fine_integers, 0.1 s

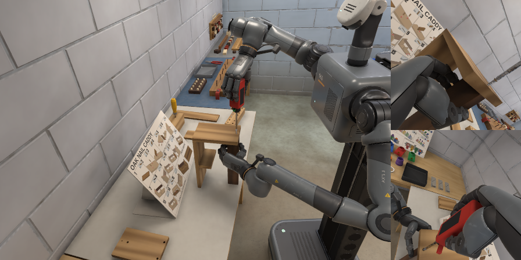R 453 31 456, 5 5 -100, 68 73 7, 35, tips 14 22 123, 26 73 124, 6 75 125, -15 72 121. L 473 29 226, -17 -99 -1, -99 17 0, 41, tips 17 -19 123, 26 -76 125, 6 -77 125, -15 -78 121. Base. Camera 560 871 892, 6 -82 -57, -100 -2 -8
45282,3114,45601,11331,28958,952,3502,1399,2247,12298,2595,7338,12413,560,7460,12504,-1479,7160,12070,47310,2938,22575,10916,-12866,10779,4099,1672,-1943,12327,2623,-7649,12489,560,-7735,12474,-1534,-7781,12138,0,0,0

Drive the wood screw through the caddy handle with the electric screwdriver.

45483,3016,44389,11486,28984,881,2015,2311,7221,9827,2399,4980,11719,560,5293,11841,-1372,6379,11875,47346,2937,22563,11047,-12791,10908,2629,2481,-7083,9847,2323,-4347,11386,560,-6096,12009,-1530,-6830,11916,-1,0,-3
